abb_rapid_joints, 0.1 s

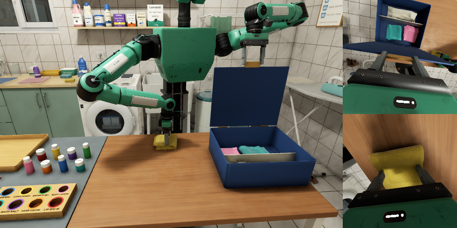R joints 64 46 -116 133 -136 73 30, 290 -177 835, -1 0 -100, 93 -36 -1, 85. L joints 129 51 -105 129 -74 81 61, 450 185 1253, 23 -6 -97, -26 -97 0, 70. Torso joints 740. Base. Camera 1227 -449 1391, -88 28 -39, 30 95 0
T_ROB_R: MoveAbsJ [64.3,46.0,-116.5,133.2,-135.5,73.0,29.7], vmax, fine, tool0;
T_ROB_R: g_MoveTo 85.4;
T_ROB_L: MoveAbsJ [128.5,51.2,-104.8,129.2,-73.8,80.8,60.5], vmax, fine, tool0;
T_ROB_L: g_MoveTo 69.8;
Set_torso [740.0];
Set_base [0.0,0.0,0.0];

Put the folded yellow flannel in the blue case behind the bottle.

T_ROB_R: MoveAbsJ [63.5,45.8,-116.7,132.2,-136.3,72.4,29.6], vmax, fine, tool0;
T_ROB_L: MoveAbsJ [128.5,51.1,-104.8,129.1,-73.7,80.9,60.7], vmax, fine, tool0;
T_ROB_L: g_MoveTo 64.6;
Set_base [-0.3,0.0,0.0];
